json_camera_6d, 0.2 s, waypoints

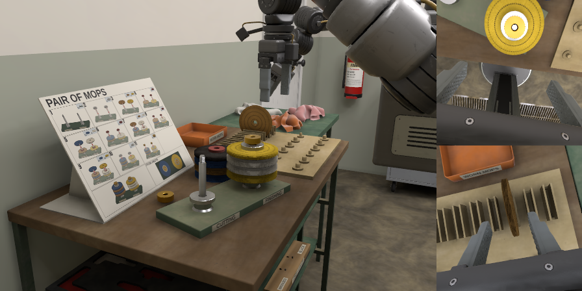R 175 -186 1411, -45 76 46, 45 -25 86, 50. L 134 -123 923, 0 96 28, 51 -24 83, 110. Camera 405, 0 -96 -28
{"right": {"position": [0.175, -0.186, 1.411], "rotation": [-0.771, -0.595, 0.229, 0.450, -0.253, 0.856], "gripper": 0.050}, "left": {"position": [0.134, -0.123, 0.923], "rotation": [-0.861, -0.147, 0.486, 0.508, -0.240, 0.827], "gripper": 0.110}}

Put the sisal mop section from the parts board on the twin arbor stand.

{"right": {"position": [0.172, -0.153, 1.423], "rotation": [-0.771, -0.593, 0.231, 0.450, -0.252, 0.857], "gripper": 0.050}, "left": {"position": [0.134, -0.123, 0.923], "rotation": [-0.861, -0.146, 0.488, 0.509, -0.240, 0.827], "gripper": 0.110}}
